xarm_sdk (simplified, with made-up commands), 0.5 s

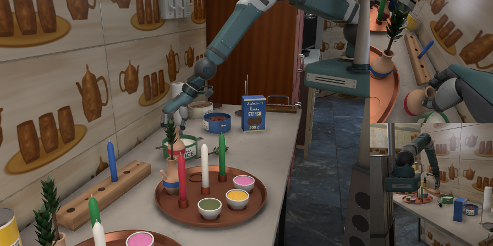R 302 627 147, 0 0 -100, 38 92 0, 17, tips 15 32 125, 24 64 126, 6 62 125. Base. Camera -613 1127 529, 82 -48 -32, -52 -85 -5
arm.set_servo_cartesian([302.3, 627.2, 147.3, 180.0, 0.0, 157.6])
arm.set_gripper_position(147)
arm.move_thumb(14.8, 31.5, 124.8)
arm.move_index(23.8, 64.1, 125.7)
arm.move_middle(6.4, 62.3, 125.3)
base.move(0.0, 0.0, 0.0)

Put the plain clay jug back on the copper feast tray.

arm.set_servo_cartesian([208.2, 611.2, 152.3, 179.9, 0.2, 165.0])
arm.set_gripper_position(16)
arm.move_thumb(15.8, 44.5, 120.8)
arm.move_index(22.8, 57.3, 123.9)
arm.move_middle(6.4, 56.3, 123.3)
